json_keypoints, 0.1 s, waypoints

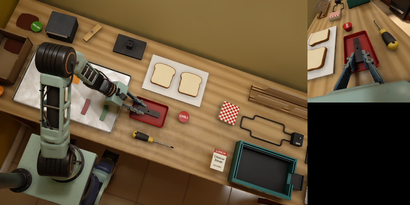R 367 -213 29, -3 -78 -63, -100 3 0, 25. Base. Camera 42 -223 1327, 27 -3 -96, 29 -95 11
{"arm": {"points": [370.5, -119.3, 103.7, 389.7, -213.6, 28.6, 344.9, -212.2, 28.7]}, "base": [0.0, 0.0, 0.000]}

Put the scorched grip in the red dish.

{"arm": {"points": [370.1, -120.1, 104.4, 396.1, -214.0, 28.6, 338.2, -212.2, 28.7]}, "base": [0.0, -0.1, 0.000]}
